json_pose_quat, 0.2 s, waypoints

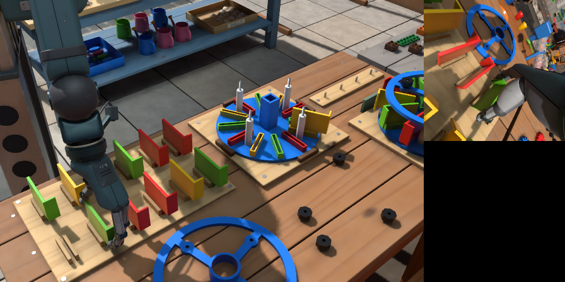R 93 -577 54, -31 16 -94, 46 -84 -30, 86, tips 15 -2 125, 21 100 126, 4 98 125. Base. Camera 128 -1149 680, 22 74 -64, 96 -29 0
{"arm": {"position": [0.093, -0.577, 0.054], "rotation": [0.121, -0.949, -0.258, 0.133], "gripper": 0.086, "thumb": [0.015, -0.002, 0.125], "index": [0.021, 0.100, 0.126], "middle": [0.004, 0.098, 0.125]}, "base": [0.000, 0.000, 0.000]}

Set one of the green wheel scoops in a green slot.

{"arm": {"position": [0.094, -0.577, 0.064], "rotation": [0.117, -0.949, -0.258, 0.134], "gripper": 0.071, "thumb": [0.015, 0.015, 0.127], "index": [0.020, 0.084, 0.128], "middle": [0.004, 0.094, 0.125]}}
